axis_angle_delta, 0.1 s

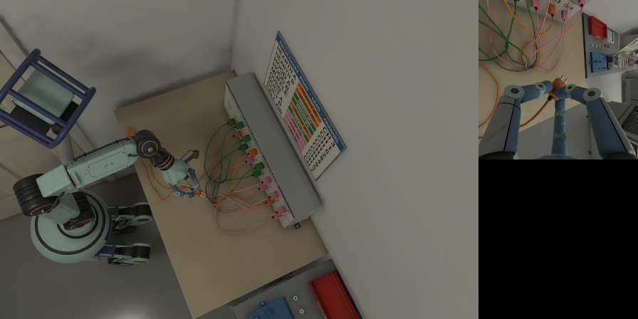R 460 15 218, 58 -39 -72, -20 -92 33, 12, tips 0 -19 145, 2 2 138, -15 13 145. Base. Camera 496 -347 1478, 9 35 -93, 100 -4 8

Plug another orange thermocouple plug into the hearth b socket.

position: 1.4 5.1 1.0; rotation: 0.05 0.00 1.00 10.0; gripper: 0.0; thumb: 0.0 1.2 -0.6; index: -0.1 0.0 0.0; middle: 1.2 -1.6 -0.9
base: 0.0 0.0 0.0
